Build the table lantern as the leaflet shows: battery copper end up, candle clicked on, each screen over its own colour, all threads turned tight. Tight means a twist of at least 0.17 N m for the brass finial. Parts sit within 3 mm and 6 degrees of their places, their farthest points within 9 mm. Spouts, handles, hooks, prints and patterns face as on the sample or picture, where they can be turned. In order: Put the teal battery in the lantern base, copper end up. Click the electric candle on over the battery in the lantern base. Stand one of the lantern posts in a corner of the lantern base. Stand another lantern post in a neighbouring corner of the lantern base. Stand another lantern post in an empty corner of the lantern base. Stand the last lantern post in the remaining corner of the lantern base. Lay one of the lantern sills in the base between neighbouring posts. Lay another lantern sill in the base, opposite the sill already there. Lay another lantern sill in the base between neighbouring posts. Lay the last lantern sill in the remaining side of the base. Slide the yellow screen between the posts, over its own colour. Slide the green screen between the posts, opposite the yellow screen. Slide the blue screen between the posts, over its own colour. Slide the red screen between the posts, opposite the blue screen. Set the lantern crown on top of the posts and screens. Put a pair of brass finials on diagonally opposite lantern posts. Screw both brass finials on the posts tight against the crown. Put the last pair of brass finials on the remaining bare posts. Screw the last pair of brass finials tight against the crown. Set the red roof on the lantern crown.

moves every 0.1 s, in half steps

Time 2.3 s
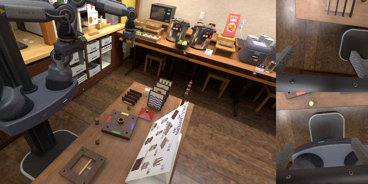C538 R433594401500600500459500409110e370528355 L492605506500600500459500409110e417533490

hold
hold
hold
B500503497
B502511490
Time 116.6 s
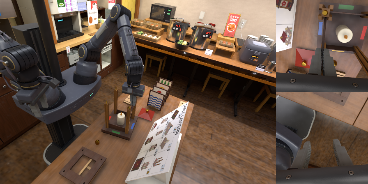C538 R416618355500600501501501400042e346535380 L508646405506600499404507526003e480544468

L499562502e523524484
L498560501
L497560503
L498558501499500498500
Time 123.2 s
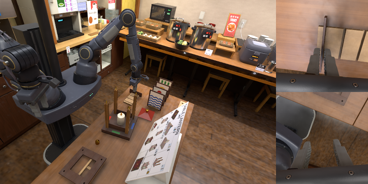C538 R416618355500600501501501400042e346535380 L512683489504600508456508411004e488550491

hold
L498498501
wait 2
L498496499
L498482499
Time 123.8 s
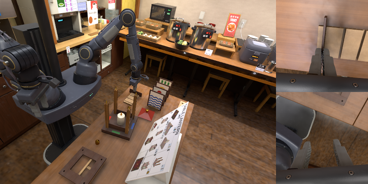C538 R416618355500600501501501400042e346535380 L512683489503600508456508411003e488550491

L498464499
L497456495500506500500
L494454486500512500500
L491448466500522500500
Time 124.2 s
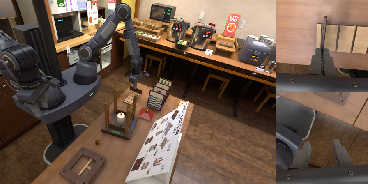C538 R416618355500600500501500400042e346535380 L511674487504600507450508414003e481544494

L487442451500530500500
L485436437500536500500
L484436433500538500500
L483436430500540500500
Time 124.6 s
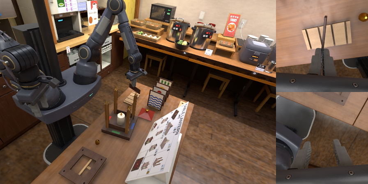C538 R416618355500600500501501400042e346535380 L508660473506600506429509430003e471537494

L481438428500540500500
L481438428500538500500
L483438429500538500500
L483440429498540499500
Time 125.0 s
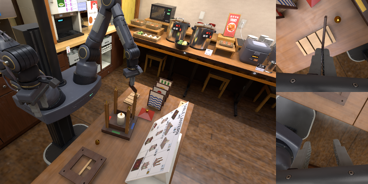C538 R416618355500600501501501400042e346535380 L505647458508600504412509453003e463533495

L481442428498540499500
L481440428500538500500
L481440428500538500500
L482440426500538500500
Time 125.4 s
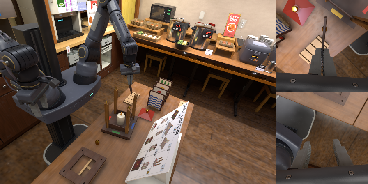C538 R416618355500600501501501400042e346535380 L501635443509600502402509480003e460532495

L483442429500538500500
L483442429500538500500
L481444428499538502500
L483446430500536500500
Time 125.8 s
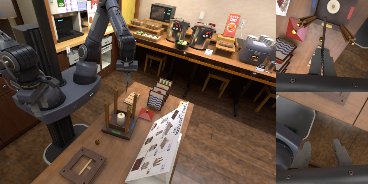C538 R416618355500600501501501400042e346535380 L497622427509600500401509508003e460532492

L485450437500532500500
L487458451498526499500
L491472466498520499500
L494486484
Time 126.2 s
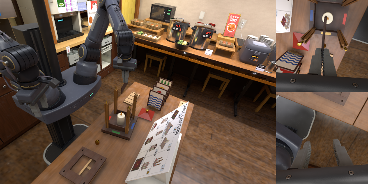C538 R416618355500600501501501400042e346535380 L495615417509600498404509526003e462532488

L497496497500502500500
hold
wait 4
L499498504
hold
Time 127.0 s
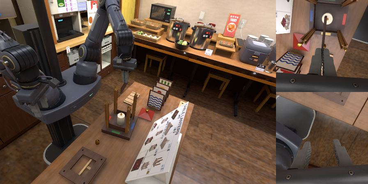C538 R416618355500600501501501400042e346535380 L495615417509600498404509526003e462532488

hold
L499500502
hold
L492502500
L476506495
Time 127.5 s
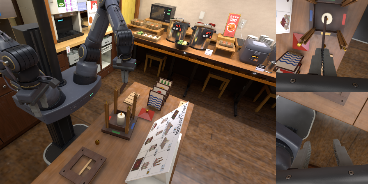C538 R416618355500600501501501400042e346535380 L494615417509600498404509525003e462532488

L457512490
L440518483499500502500
L437520482
L444518486501500502500
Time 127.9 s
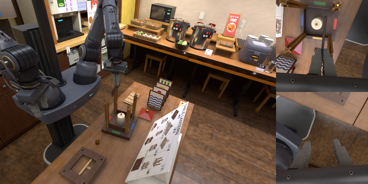C538 R416618355500600501501501400042e346535380 L482619414508600498404508525003e460531486

L459518490
L478522496
L490524499
L496526501
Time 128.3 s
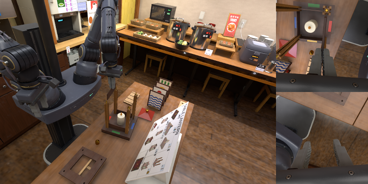C538 R416618355500600501501501400042e346535380 L478624412507600498404508525003e461531483

L499518502
L499508502
hold
hold
L499502502
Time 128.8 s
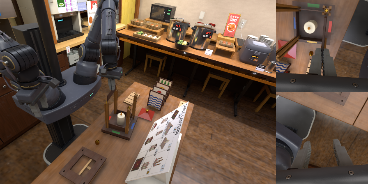C538 R416618355500600501501501400042e346535380 L478626412507600498404508525003e462532482

L499506502
L499510504
L499514502
L499522502
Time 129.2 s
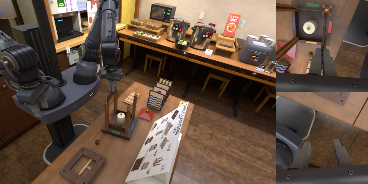C538 R416618355500600501501501400042e346535380 L478629413507600498404508525003e462532481

L499532502
L499544502
L499554502
L499558504
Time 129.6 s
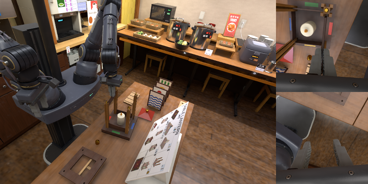C538 R416618355500600501501501400042e346535380 L478639413507600499404507525003e465534477

L499560504
L499560502
L499562502
L499560502
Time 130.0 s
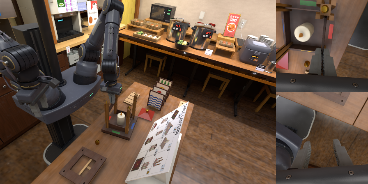C538 R416618355500600501501501400042e346535380 L478653413507600499404507525003e470537469

L498560501e523522463
L498558501499500498500
L499558504
L499554504499500498500
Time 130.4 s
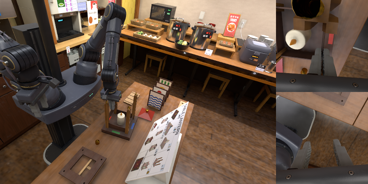C538 R416618355500600501501501400042e346535380 L478665413508600498404509525003e474542460

L499548502499500498500
L499542502
L499536502
L499532502
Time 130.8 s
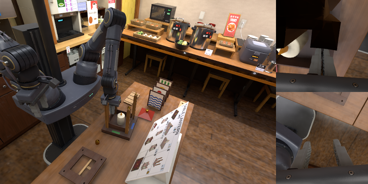C538 R416618355500600501501501400042e346535380 L478674413509600498404509525003e475546451

L499528502
L499516502
hold
hold
L499498502500500500515
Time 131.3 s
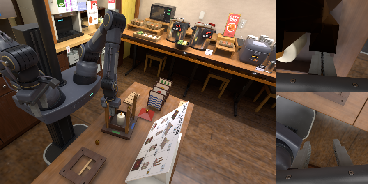C538 R416618355500600501501501400042e346535380 L478677413509600498404510525003e475548448

hold
hold
hold
hold
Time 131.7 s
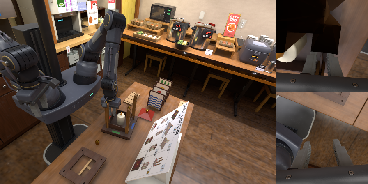C538 R416618355500600501501501400042e346535380 L478677413509600498404509525018e475548448

L499494502
L499478502
L498460501
L498434501
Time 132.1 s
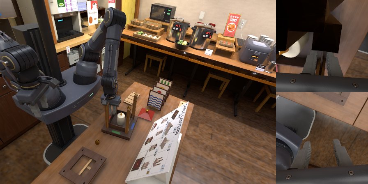C538 R416618355500600501501501400042e346535380 L478671413509600498404509525018e475546452

L499410502
L499398504
L501392502500498500500
L512390508500486500500
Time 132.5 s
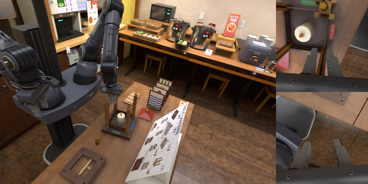C538 R416618355500600501501501400042e346535380 L479650413510600498403510524018e470537468

L527398514499472502500
L548410520499464502500
L567424528501462502500
L581440536501464502500
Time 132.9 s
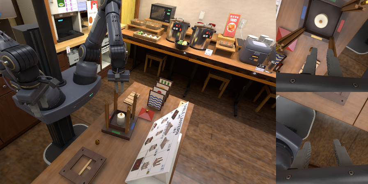C538 R416618355500600501501501400042e346535380 L490631418508600500400508499018e465533481

L589454545499464502500
L588470555499464502500
L585484566500462500500
L581496573500464500500
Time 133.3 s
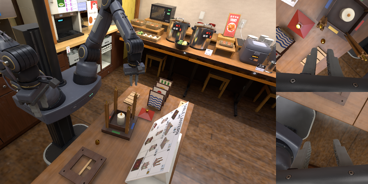C538 R416618355500600501501501400042e346535380 L509626430507600502404507472018e465533487

L579500579500464500500
L575504580499464502500
L572508581499464502500
L572512581500464500500
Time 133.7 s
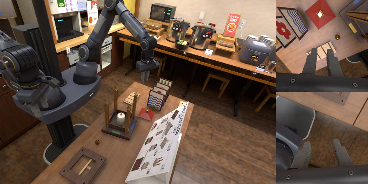C538 R416618355500600501501501400042e346535380 L525627447504600503415505448018e468535490

L572512583500464500500
L568514582499464502500
L569516585499464502500
L567518584498464499500
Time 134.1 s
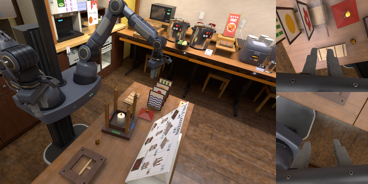C538 R416618355500600501501501400042e346535380 L541631464502600503432504427018e474539492

L564516581498464499500
L560516580500466500500
L556516572500470500500
L544512556500476500500
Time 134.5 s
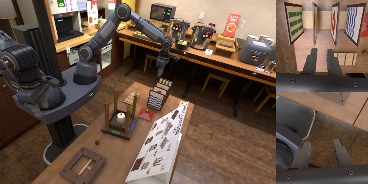C538 R416618355500600501501501400042e346535380 L554635480501600503451503413018e482545493

L528508539500482500500
L513502520
hold
hold
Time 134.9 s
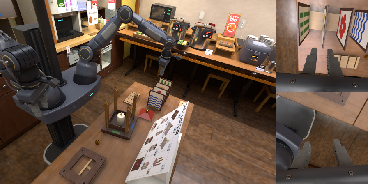C538 R416618355500600500501500400042e346535381 L557635484501600503456503410018e485547494

hold
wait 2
L496498499
hold
L496498499
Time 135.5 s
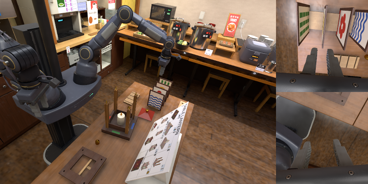C538 R416618355500600501501501400042e346535380 L557635484501600503456503410018e484547494

hold
L498498499
hold
L498508499
L501526498
L503546497
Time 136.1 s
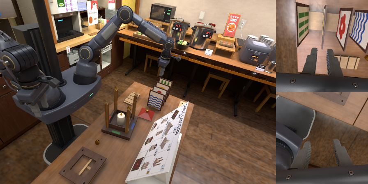C538 R416618355500600501501501400042e346535380 L557638483501600503456503410018e485548494

L503556497498500499500
L503556497
L501546498
L500538500
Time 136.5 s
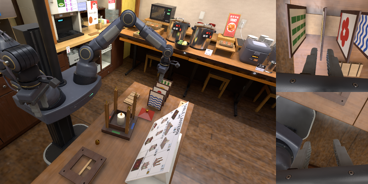C538 R416618355500600500501500400042e346535381 L558650482501600502456502410018e490552493

L499536502
L498536501500500500488
L498532499
L498524499
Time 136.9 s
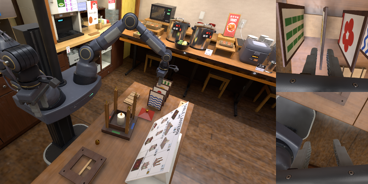C538 R416618355500600501501501400042e346535381 L558657482501600502456502410018e493555492

hold
L499500502
hold
hold
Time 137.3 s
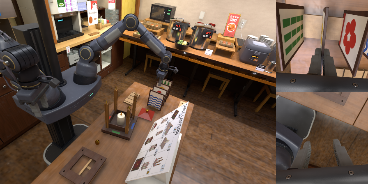C538 R416618355500600500501500400042e346535381 L558659483501600502456502410004e494556492

hold
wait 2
L498488499
L496470499
L496450499
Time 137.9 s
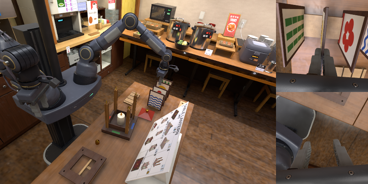C538 R416618355500600500501500400042e346535381 L558655482501600502456502410004e493555492

L497434497500498500500
L495418496
L487402494500496500500
L481394488500494500500
